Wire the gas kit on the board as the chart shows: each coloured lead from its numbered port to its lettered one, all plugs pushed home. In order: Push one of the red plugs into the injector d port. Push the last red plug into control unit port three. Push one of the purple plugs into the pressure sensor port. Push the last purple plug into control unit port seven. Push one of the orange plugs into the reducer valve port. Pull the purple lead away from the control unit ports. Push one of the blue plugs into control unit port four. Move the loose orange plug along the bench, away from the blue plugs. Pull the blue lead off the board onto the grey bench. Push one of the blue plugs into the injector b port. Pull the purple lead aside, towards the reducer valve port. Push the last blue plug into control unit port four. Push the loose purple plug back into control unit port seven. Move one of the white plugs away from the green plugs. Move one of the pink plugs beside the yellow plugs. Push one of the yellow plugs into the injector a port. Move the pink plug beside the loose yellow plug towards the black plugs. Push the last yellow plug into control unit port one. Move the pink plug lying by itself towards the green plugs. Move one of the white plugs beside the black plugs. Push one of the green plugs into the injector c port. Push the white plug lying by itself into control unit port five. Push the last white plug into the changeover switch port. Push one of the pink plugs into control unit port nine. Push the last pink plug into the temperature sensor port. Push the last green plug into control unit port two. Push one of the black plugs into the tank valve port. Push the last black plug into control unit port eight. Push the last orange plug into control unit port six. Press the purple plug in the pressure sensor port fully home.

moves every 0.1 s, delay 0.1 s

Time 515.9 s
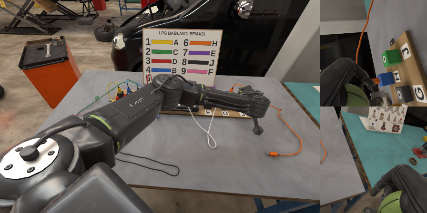C545 R650584260489599513575500566012t515528624i515566625m506544574r490540566l479539560e615548165 L584615377469564571410504457002t515466624i516443625m507455563r490458556l478458551e502567333 E539545

L494508509
L497502502500500499500
L499499499
hold
hold
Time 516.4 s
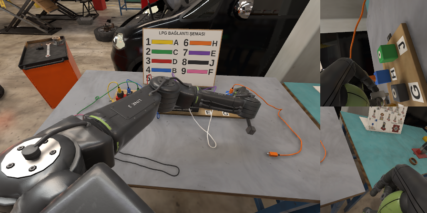C545 R650584260489599513575500566012t515528624i515566625m506544574r490540566l479539560e616548165 L583619380471564571410506457002t515466624i516443625m507455563r490458556l478458551e500569334 E539545

hold
L498499501
L497499501
hold
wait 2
L499502499t504469486i506528486r499499500
